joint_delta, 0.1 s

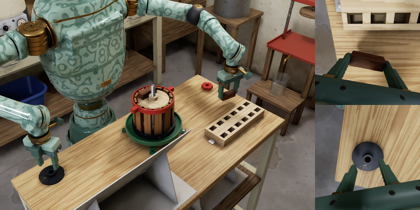R joints 87 90 -100 120 -127 86 -107, 343 -433 60, 0 -1 -100, 91 42 0, 49. L joints 85 43 -87 68 112 -96 37, 581 337 60, 1 0 -100, -31 -95 -1, 73. Torso joints 316. Base. Camera 1147 -752 921, -53 58 -61, 74 67 -1

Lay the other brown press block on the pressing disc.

R500500500500500500499500 L548498483572544453611490 B500500500
